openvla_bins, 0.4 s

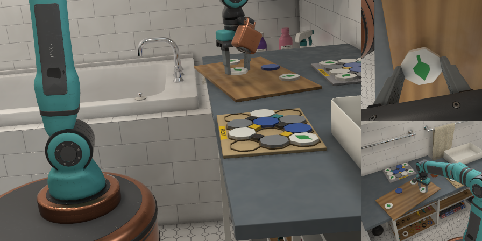R 172 -158 1539, 10 94 33, 91 -22 36, 57. Camera 415, -9 -94 -32

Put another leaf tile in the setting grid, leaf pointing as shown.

119 154 54 126 108 122 109
